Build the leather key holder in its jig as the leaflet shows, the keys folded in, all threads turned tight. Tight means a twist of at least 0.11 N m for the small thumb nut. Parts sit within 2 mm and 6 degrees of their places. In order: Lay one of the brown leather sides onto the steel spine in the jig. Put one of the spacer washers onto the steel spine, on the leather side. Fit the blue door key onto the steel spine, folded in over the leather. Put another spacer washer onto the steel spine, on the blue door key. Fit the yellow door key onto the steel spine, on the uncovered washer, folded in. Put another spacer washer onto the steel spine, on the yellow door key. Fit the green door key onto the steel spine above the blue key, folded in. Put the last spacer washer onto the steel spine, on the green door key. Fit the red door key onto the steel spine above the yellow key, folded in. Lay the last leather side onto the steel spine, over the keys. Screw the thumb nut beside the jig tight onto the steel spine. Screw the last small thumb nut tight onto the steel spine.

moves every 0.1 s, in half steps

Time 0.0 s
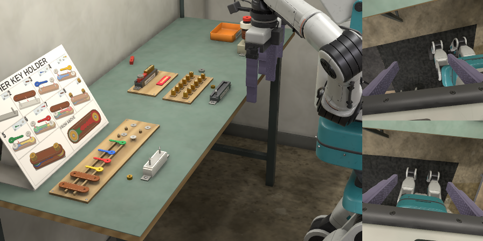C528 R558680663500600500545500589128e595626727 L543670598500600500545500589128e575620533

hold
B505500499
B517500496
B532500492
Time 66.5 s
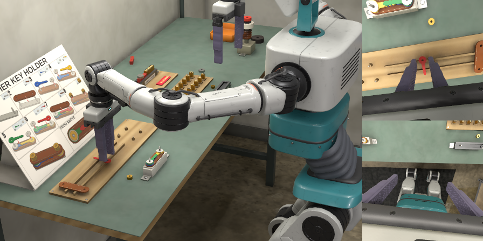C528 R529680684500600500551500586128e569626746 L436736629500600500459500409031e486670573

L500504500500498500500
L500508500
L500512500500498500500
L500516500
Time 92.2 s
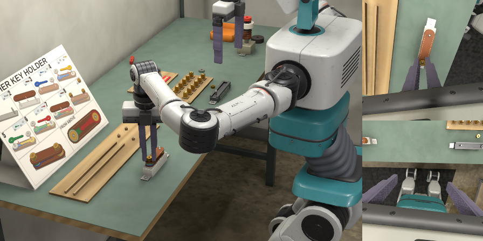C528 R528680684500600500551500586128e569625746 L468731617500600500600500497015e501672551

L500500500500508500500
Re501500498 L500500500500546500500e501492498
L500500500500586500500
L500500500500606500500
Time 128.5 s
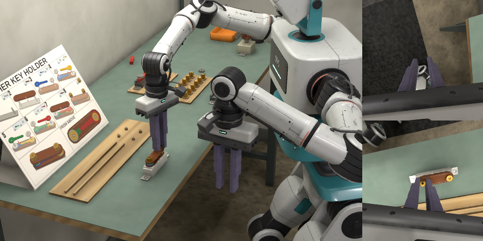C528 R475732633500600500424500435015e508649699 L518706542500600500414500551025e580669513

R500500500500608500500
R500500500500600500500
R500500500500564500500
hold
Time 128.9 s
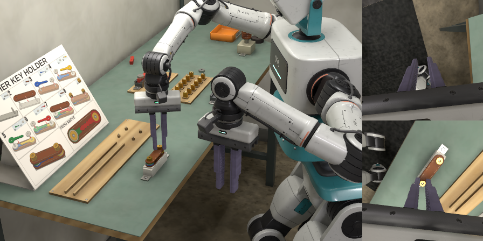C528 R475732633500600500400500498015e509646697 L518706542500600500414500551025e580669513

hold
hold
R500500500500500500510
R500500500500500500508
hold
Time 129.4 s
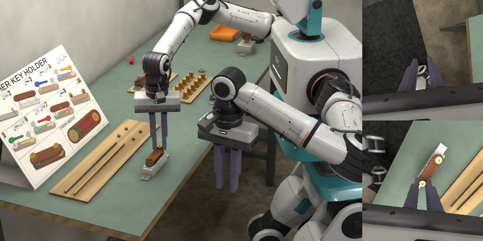C528 R475732633500600500400500499025e509646697 L518706542500600500414500551025e580669513

hold
R500500500500476500500
R500500500500432500500
R500500500500400500500
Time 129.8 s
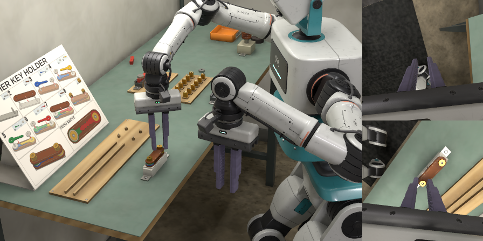C528 R475732633500600500403500475023e509647698 L518706542500600500414500551025e580669513

R500500500500392500500
R500500500500392500500
R500500500500392500500e496510502
R500500500500392500500
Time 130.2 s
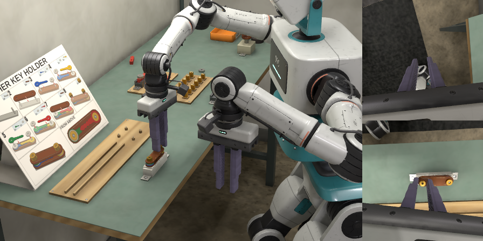C528 R475732633500600500452500412023e507651699 L518706542500600500414500551025e580669513

R500500500500390500500
R500500500500390500500
R500500500500392500500
R500500500499392502500
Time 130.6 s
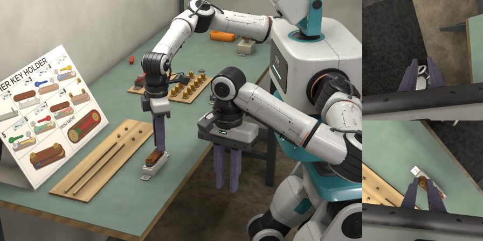C528 R475731633500600500523500403023e506654700 L518706542500600500414500551025e580669513

R500500500499392502500
R500502500500392500500
R500500500501392498500
R500500500500390500500
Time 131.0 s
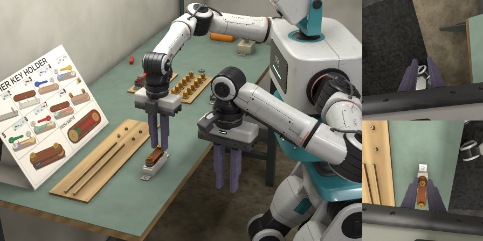C528 R475732633500600500592500460023e505657701 L518706542500600500414500551025e580669513

R500500500500390500500
R500500500500392500500
R500500500500392500500e498504499
R500500500500392500500
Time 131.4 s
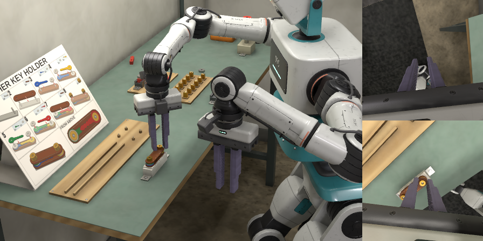C528 R475732633500600500591500541023e504659702 L518706542500600500414500551025e580669513

R500500500500392500500
R500500500500390500500
R500500500500390500500
R500500500501392498500
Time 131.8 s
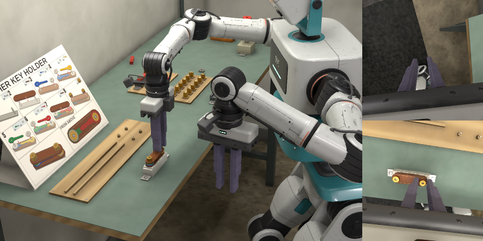C528 R475731633500600500531500595023e504662702 L518706542500600500414500551025e580669513

R500500500500392500500
R500500500500392500500
R500502500500392500500
R500502500500416500477
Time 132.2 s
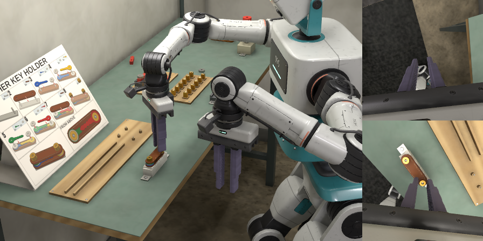C528 R475732633500600500451500587023e504664702 L518706542500600500414500551025e580669513

R500500500502460501500
hold
R500500500500500500500
hold
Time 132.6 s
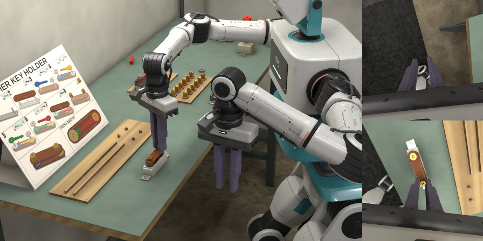C528 R475732633500600500436500577015e504664702 L518706542500600500414500551025e580669513

hold
R500500500500524500500
R500500500500568500500e501490498
R500500500500598500500
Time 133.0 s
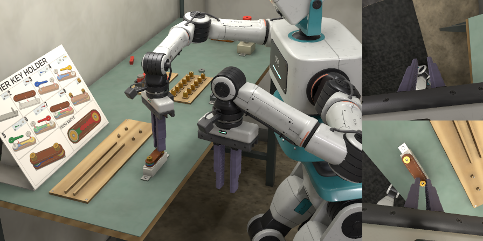C528 R475732633500600500466500594015e504663702 L518706542500600500414500551025e580669513

R500500500500608500500
R500500500500610500500
R500500500500610500500
R500500500500608500500
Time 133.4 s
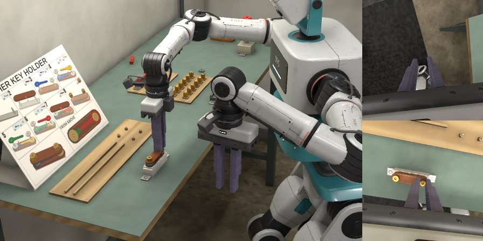C528 R475732633500600500547500588015e504662702 L518706542500600500414500551025e580669513

R500500500500608500500
R500500500500610500500e502486497
R500500500500610500500
R500500500500608500500
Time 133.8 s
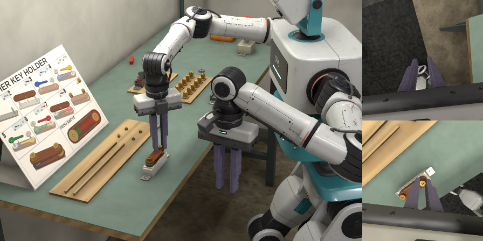C528 R475732633500600500597500525015e504659702 L518706542500600500414500551025e580669513

R500500500500608500500
R500500500500610500500
R500500500500610500500
R500498500500608500500e505482493
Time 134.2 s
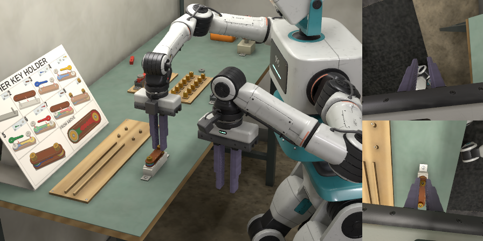C528 R475732633500600500584500446015e505657702 L518706542500600500414500551025e580669513

R500500500500608500500
R500500500500610500500
R500498500500610500500
R500498500500608500500
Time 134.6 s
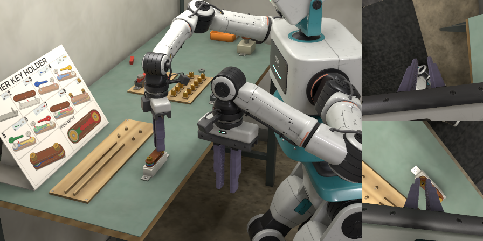C528 R475732633500600500516500401015e506654700 L518706542500600500414500551025e580669513

R500500500500608500500
R500500500500608500500
R500500500500610500500e508478491
R500500500500610500500
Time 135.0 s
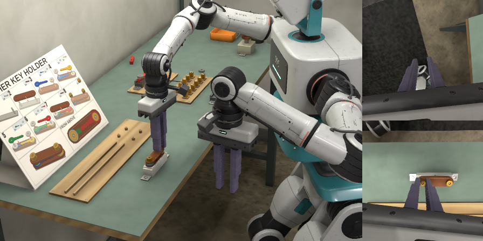C528 R475732633500600500438500422015e507650699 L518706542500600500414500551025e580669513

R500500500500608500500
R500500500500608500500
R500500500500610500500
R500500500500584500500
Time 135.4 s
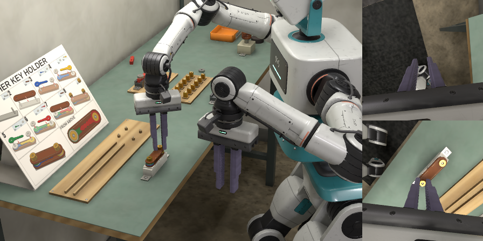C528 R475732633500600500400500490015e509647697 L518706542500600500414500551025e580669513

R500500500500540500500
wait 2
R500498500500500500510
R500498500500500500508
hold
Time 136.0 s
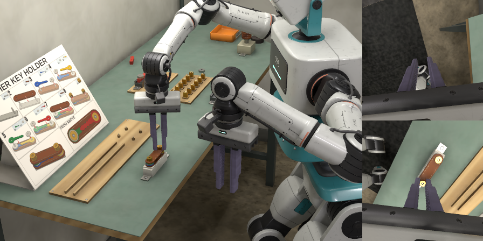C528 R475732633500600500400500500015e509646697 L517706542500600500414500551025e580669513

hold
R500500500
hold
R500502500500492500500
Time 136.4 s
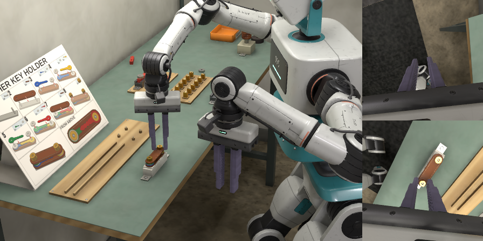C528 R475732633500600500400500500023e509646697 L518706542500600500414500551025e580669513

R500500500500454500500
R500500500500414500500
R500500500500398500500
R500500500500394500500
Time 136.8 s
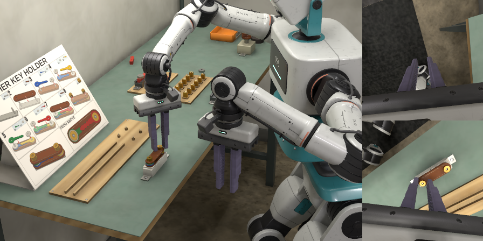C528 R475732633500600500414500449023e508649698 L518706542500600500414500551025e580669513

R500500500500394500500
R500500500500394500500
R500500500500394500500
R500500500500394500500
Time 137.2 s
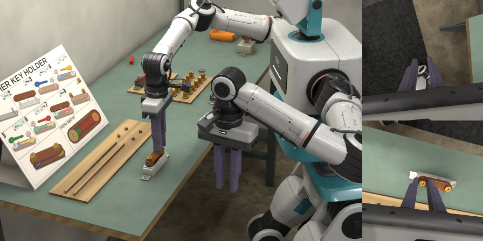C528 R475732633500600500478500402023e506653700 L518706542500600500414500551025e580669513

R500500500500394500500
R500500500500394500500
R500500500500394500500e498506503
R500502500500394500500
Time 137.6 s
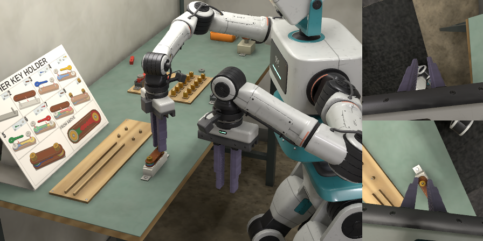C528 R475732633500600500555500417023e506655701 L518706542500600500414500551025e580669513

R500500500500394500500
R500500500500394500500
R500500500500394500500
R500500500500394500500
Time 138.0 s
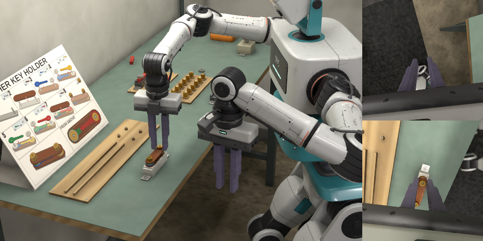C528 R475732633500600500598500483023e505658701 L518706542500600500414500551025e580669513

R500500500500394500500
R500500500500394500500
R500500500500394500500
R500500500501402498477
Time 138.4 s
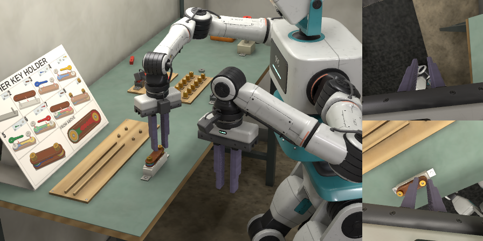C528 R475732633499600500580501559023e504661702 L518706542500600500414500551025e580669513

R500500500501440498500
R500500500500478500500
R500500500
hold
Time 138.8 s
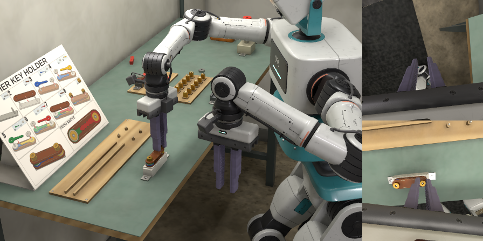C528 R475732633500600500561500579015e504661702 L518706542500600500414500551025e580669513

hold
R500500500500508500500
R500500500500546500500
R500500500500586500500e502488497
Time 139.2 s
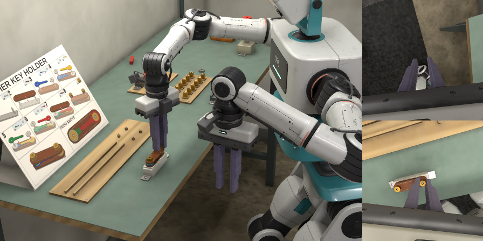C528 R475732633500600500578500562015e504661702 L518706542500600500414500551025e580669513

R500500500500604500500
R500500500500608500500
R500500500500608500500
R500500500500608500500
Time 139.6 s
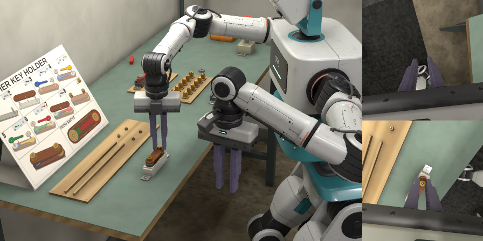C528 R475732633500600500599500485015e505659702 L518706542500600500414500551025e580669513

R500500500500608500500
R500500500500608500500e505482496
R500500500502608501500
R500500500502608501500
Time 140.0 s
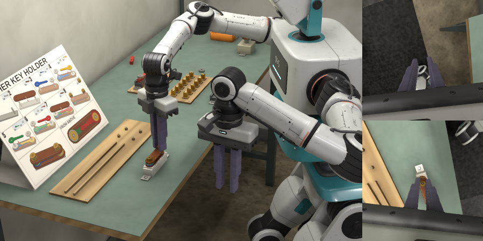C528 R475732633500600500556500417015e506655701 L518706542500600500414500551025e580669513

R500500500500608500500
R500500500500608500500
R500500500500608500500
R500500500500608500500
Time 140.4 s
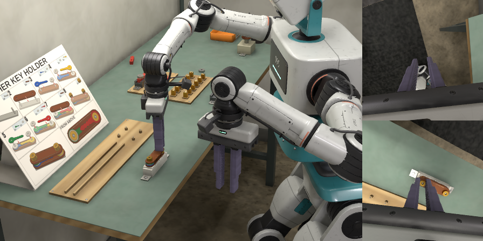C528 R475732633500600500478500402015e506653700 L518706542500600500414500551025e580669513

R500500500502608501500
R500500500502608501500
R500500500500608500500e508478491
R500500500500600500500
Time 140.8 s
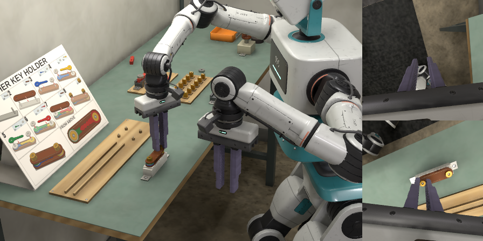C528 R475732633500600500414500448015e508649699 L518706542500600500414500551025e580669513

R500500500500564500500
R500500500500524500500
hold
hold
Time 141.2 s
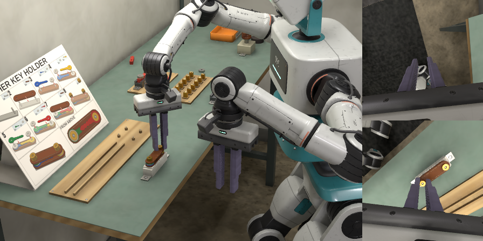C528 R475732633500600500406500466015e509648698 L518706542500600500414500551025e580669513

R500500500500530500500
R500500500500554500500
R500500500500540500500
hold
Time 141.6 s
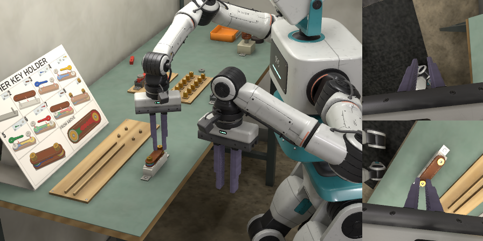C528 R475732633500600500400500491015e509646697 L518706542500600500414500551025e580669513

hold
R500500500500500500510
hold
hold
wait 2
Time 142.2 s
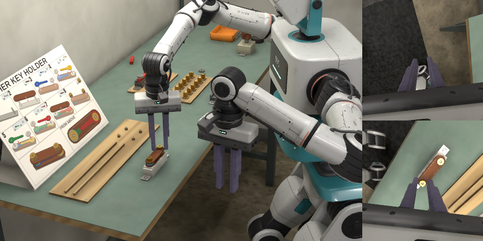C528 R475732633500600500400500491025e509646697 L518706542500600500414500551025e580669513

hold
R500498500
R501490498
R504476498
R517450493
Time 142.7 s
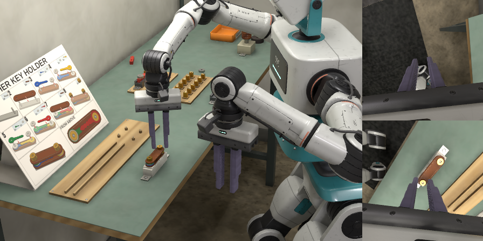C528 R475729633500600500400500491025e510645697 L518706542500600500414500551025e580669513

R531428487500502500540
R535418485500502500540
R531422487501500498540
R520444492501498498540
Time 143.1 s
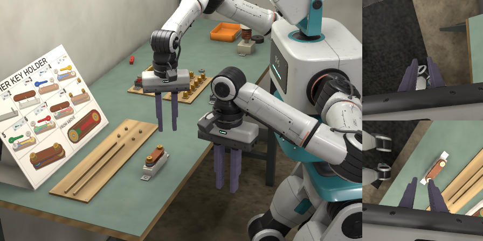C528 R482712630500600500400500492039e514636697 L518706542500600500414500551025e580669513

R508468496500500500531
R500486500
R499496502
hold
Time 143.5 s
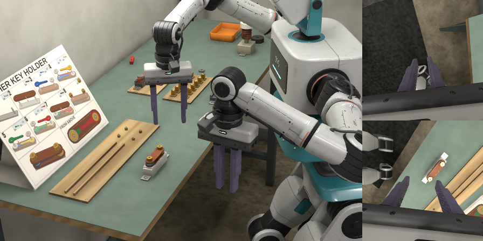C528 R483708630500600500400500492070e515635697 L518706542500600500414500551025e580669513

hold
hold
hold
hold
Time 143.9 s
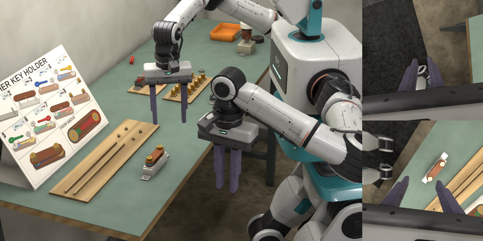C528 R483708630500600500400500492070e515635697 L518706542500600500414500551025e580669513

hold
hold
hold
hold
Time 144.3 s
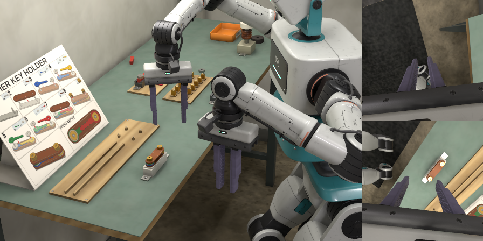C528 R483708630500600500400500492070e515635697 L518706542500600500414500551025e580669513

done
